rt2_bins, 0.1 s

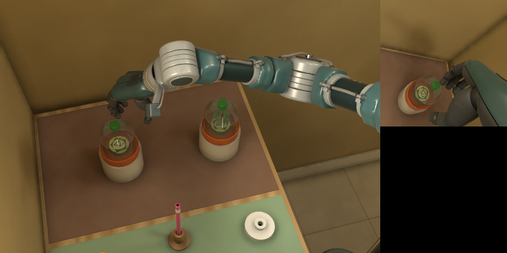R 192 -727 1119, 1 -2 -100, 27 -96 2, 52, tips 15 12 125, 21 79 126, 4 79 126, -12 74 122, -29 78 110. Base. Camera 664 -286 2013, -48 -29 -83, -52 85 0

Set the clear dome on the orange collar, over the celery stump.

0 126 135 132 128 128 128 66 128 129 128 128 128 128 128 128 128 128 128 128 129 128 128 128 128 128
